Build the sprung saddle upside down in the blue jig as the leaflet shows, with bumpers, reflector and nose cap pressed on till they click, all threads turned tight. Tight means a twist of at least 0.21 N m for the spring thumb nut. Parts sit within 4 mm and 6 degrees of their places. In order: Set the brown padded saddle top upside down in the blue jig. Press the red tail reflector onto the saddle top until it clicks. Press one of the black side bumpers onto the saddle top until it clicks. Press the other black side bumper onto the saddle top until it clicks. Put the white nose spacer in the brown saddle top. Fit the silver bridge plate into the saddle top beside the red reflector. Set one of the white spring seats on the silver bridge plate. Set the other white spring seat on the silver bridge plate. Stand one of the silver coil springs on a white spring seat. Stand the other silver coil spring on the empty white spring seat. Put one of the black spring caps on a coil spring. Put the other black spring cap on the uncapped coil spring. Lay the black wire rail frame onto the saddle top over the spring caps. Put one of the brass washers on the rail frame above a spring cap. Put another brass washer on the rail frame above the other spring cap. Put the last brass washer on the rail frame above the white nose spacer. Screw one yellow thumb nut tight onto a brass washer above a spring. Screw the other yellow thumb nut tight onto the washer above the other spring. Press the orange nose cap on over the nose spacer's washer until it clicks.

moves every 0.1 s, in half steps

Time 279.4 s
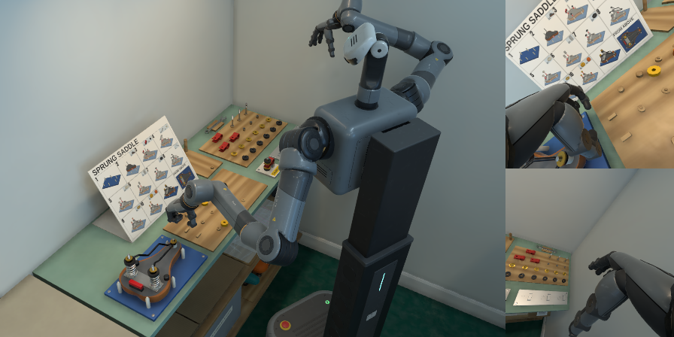C538 R573698695500600500447500585096t517487622i529606623m506607625r482607621e669685651 L448805559507600496585492448024t517482608i526426609m506456575r487460567e522750479

L534518598505486505500
L533518596503486506500
L533518594503486504500
L531518593503486504500
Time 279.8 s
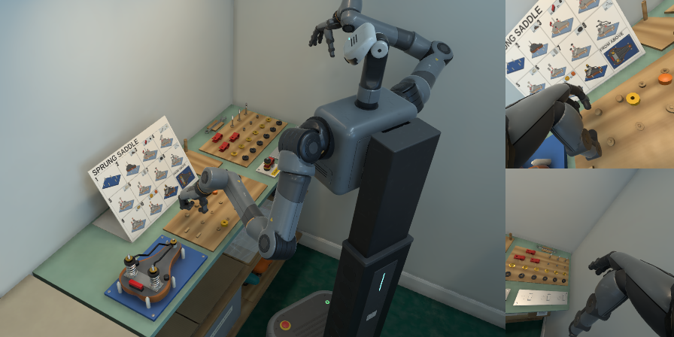C538 R574698695500600500447500585096t517487622i529606623m506607625r482607621e669685651 L455808581504600499591496458024t517482608i526426609m506456575r487460567e523761494

L528516583503486506500
L523516567503488504500
L516520542502494502500
L509524521
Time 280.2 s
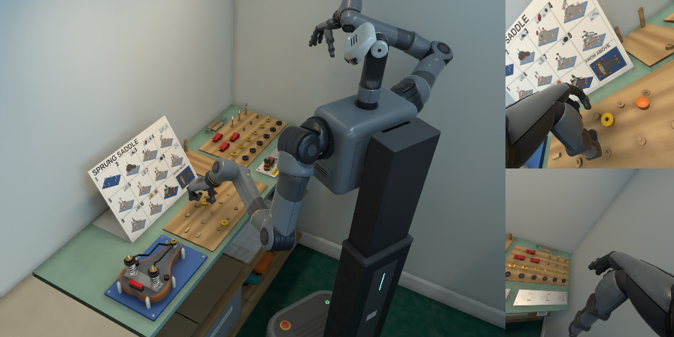C538 R574698695500600500447500585096t517487622i529606623m506607625r482607621e669685651 L460812596501600501594499465024t517482608i526426609m506456575r487460567e525767507

L503518508
L501510504
hold
hold
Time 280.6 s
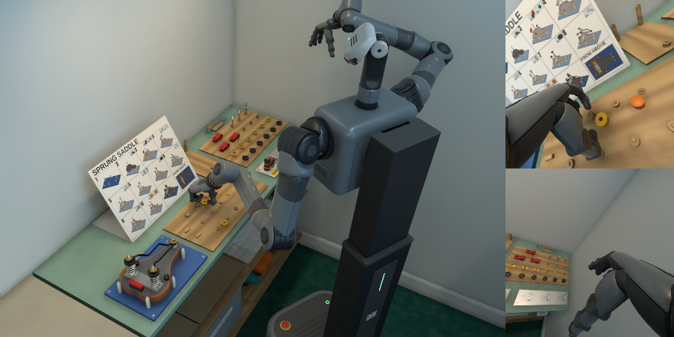C538 R573698695500600500447500585096t517487622i529606623m506607625r482607621e669685651 L460815597501600501594499465024t517482608i526426609m506456575r487460567e525767508

hold
L503510508500498500500
L506522517
L506524517500498502500
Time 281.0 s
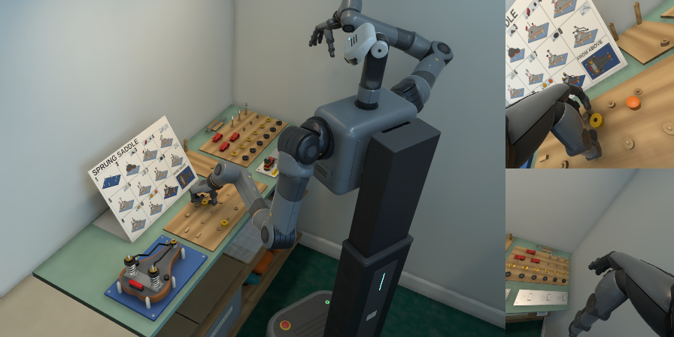C538 R573698695500600500447500585096t517487622i529606623m506607625r482607621e669685651 L461818599501600501594499466024t517482608i526426609m506456575r487460567e525768510

L504522512e497500506
L501518506
L500516500
L500510498
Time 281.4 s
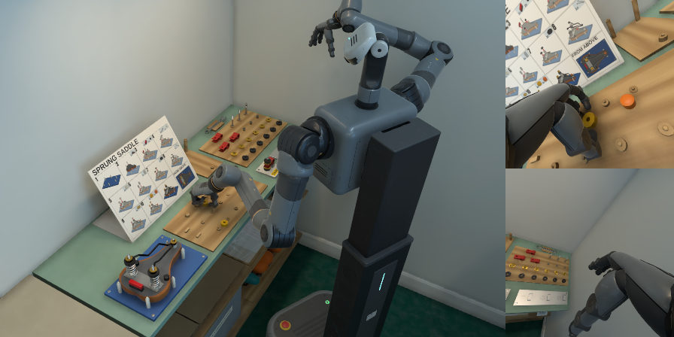C538 R573698695500600500447500585096t517487622i529606623m506607625r482607621e669685651 L462822600500600501594500467024t517482608i526426609m506456575r487460567e525768511

hold
hold
Lt501497500i500503500
L500500500t500495500i499505500
hold
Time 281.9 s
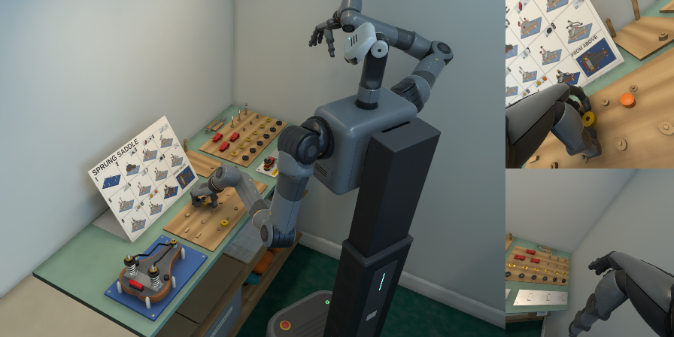C538 R574698695500600500447500585096t517487622i529606623m506607625r482607621e669685651 L461822600500600501594500467019t517479608i526429609m506456575r487460567e525768511

Li500505500
Lt500498500i499505500
Li499505500
Lt500498500i499505500
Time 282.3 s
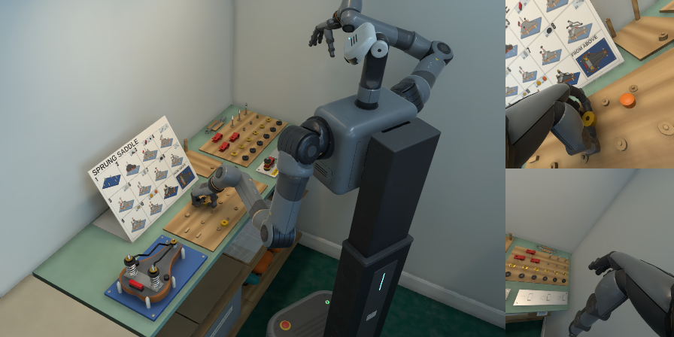C538 R574698695500600500447500585096t517487622i529606623m506607625r482607621e669685651 L461822600500600501594500467014t517476608i526435609m506456575r487460567e525768511

Li500501500
Lt501498499i500503499m500500499r500500499
Lt501494498i500506497m500500497r500500497
Lt501492497i499509496
Lm500500497r500500497
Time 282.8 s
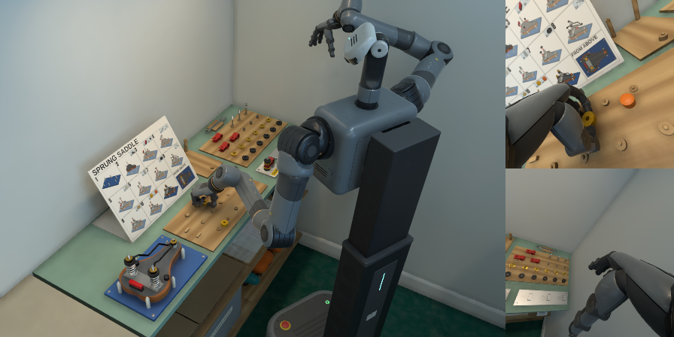C538 R573698695500600500447500585096t517487622i529606623m506607625r482607621e669685651 L461822600500600501594500467012t517475607i526436609m506456572r487460565e525768511

Lt501491497i499510496m500500497r500500497
Lm500500497r500500497
Lt501494498i499507497m500500497r500500497
L500498500t501497499i499505498m500500497r500500497
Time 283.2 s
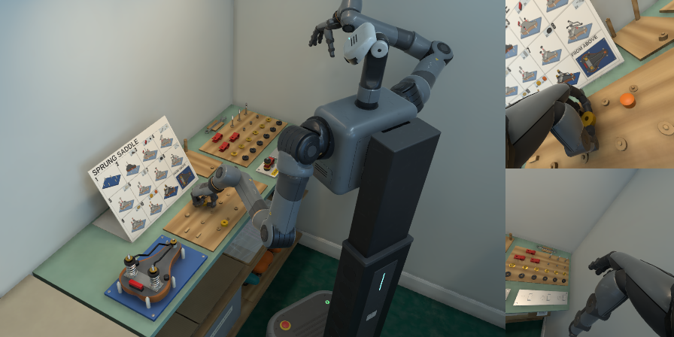C538 R573698695500600500447500585096t517487622i529606623m506607625r482607621e669685651 L461822600500600501594500467011t516473607i525436609m506456569r487460561e525768511

L500486500m500500497
L499472496m500500497r500499498
L496466482500496500500m500500497
L491464465500490500500
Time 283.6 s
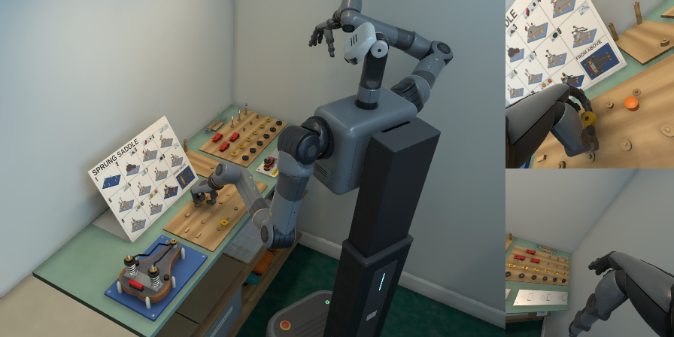C538 R573698695500600500447500585096t517487622i529606623m506607625r482607621e669685651 L461817599500600501595500468011t516474608i526436609m506456565r487459558e525768510

L484466442500484500500m500499499r500499499
L479470420500480500500
L475472407500476500500
L472470403500474500500i499507497r500499499e520484455
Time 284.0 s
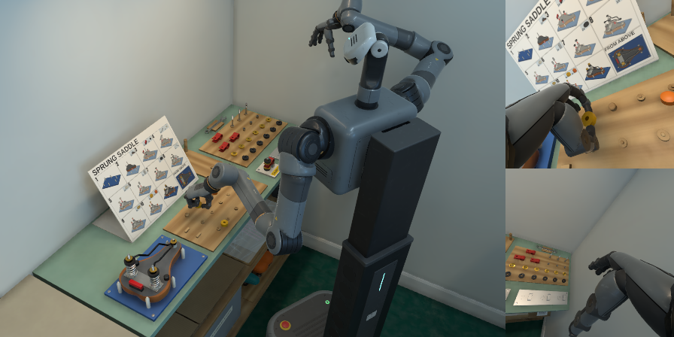C538 R573698695500600500447500585096t517487622i529606623m506607625r482607621e669685651 L457810582500600502598500482011t517474608i526436609m506455564r487458558e530766502

L472468403500474500500t502495498m500500499
L472468403500474500500t502496498
L472468403498474500500i499508497
L474470403498474500500t501494498i499509496
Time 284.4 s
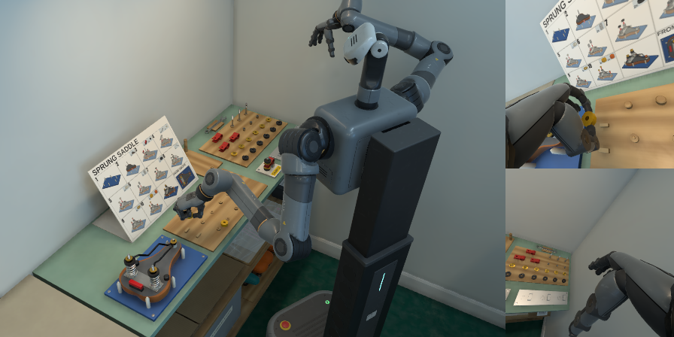C538 R573698695500600500447500585096t517487622i529606623m506607625r482607621e669685651 L450803561500600502600500502011t517474608i526436609m506455563r486457557e535762493

L474470403498474500500t501495498i500508496
L472468403500474500500t501494498e515484474
L472468403500474500500t501497499i500505498e511484474
L472468401498474500500e509486481
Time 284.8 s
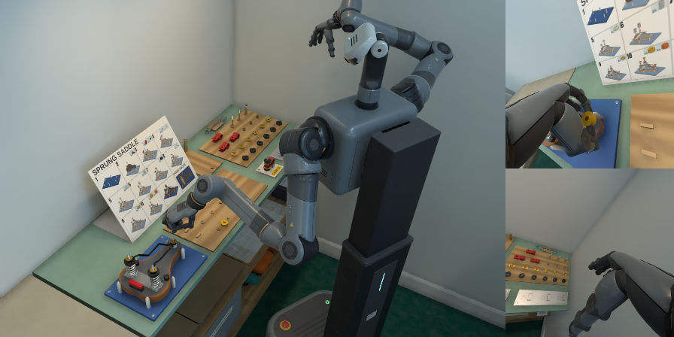C538 R574698695500600500447500585096t517487622i529606623m506607625r482607621e669685651 L445796540500600502598500521011t517474608i525436609m506455563r486457557e539759487

L472468401498474500500e508488483
L472468403498474500500i499506497e502488486
L472468403498474500500t501496498i499507497e500490486
L472468403500474500500t501497498i500506497e496490486
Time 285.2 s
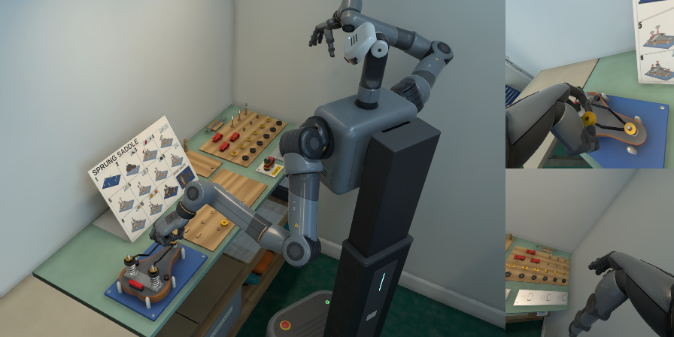C538 R574698695500600500447500585096t517487622i529606623m506607625r482607621e669685651 L438789518499600501592500540012t517474608i526436609m506455563r486457557e540756484

L475470405500474500500m500500501e492492487
L475470409498474500500t501497499e488492487
L479478418498478500500
L481486434498482502500
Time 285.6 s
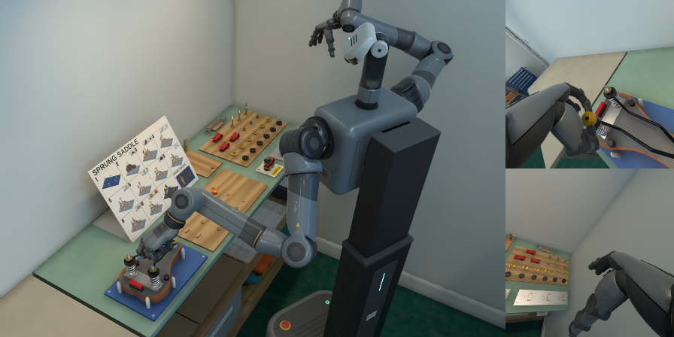C538 R573698695500600500447500585096t517487622i529606623m506607625r482607621e669685651 L433783498499600501583500556012t517474608i526436609m506455564r486457557e538754482

L489504461498488502500
L496518484
L499518496
L500510498
